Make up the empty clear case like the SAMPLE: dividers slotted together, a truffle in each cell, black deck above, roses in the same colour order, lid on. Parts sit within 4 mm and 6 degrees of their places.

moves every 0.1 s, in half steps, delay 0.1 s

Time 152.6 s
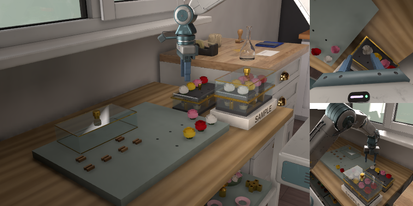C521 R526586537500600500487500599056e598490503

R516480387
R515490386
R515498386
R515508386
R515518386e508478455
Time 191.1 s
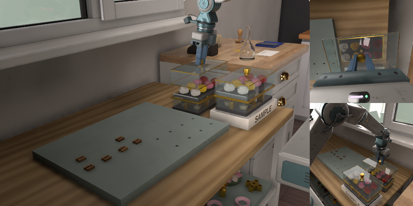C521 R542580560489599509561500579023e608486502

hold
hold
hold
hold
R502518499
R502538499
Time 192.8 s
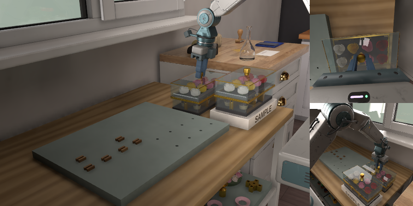C521 R542593560489599509562500579023e605490506

hold
hold
hold
R500490500
R500478500
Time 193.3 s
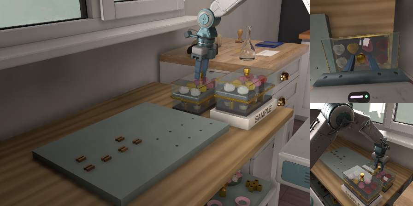C521 R542593560489599509562500579038e605490506

R502456499500500500540
R504432495500500500540
R511418487500500500537
R522418475
R534428460
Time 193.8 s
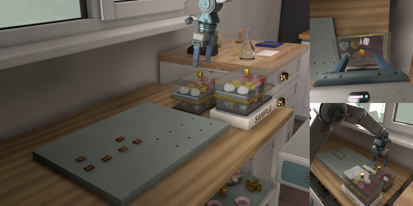C521 R543578558489599509562500579080e608485500

R540440447
R540456450
R529472463
R517488478
R506496491
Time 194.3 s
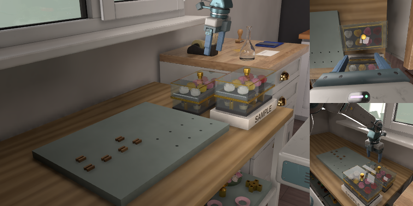C521 R552566546488599509562500579080e616475483

hold
hold
hold
hold
hold
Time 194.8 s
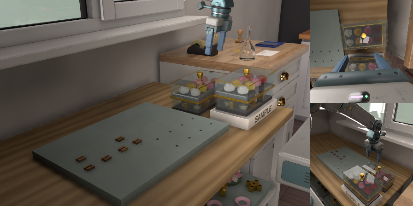C521 R553566546489599508562500579080e616475483

hold
hold
hold
hold
hold
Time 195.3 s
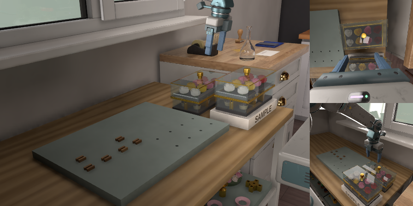C521 R553566546489599508562500579080e616475483

done
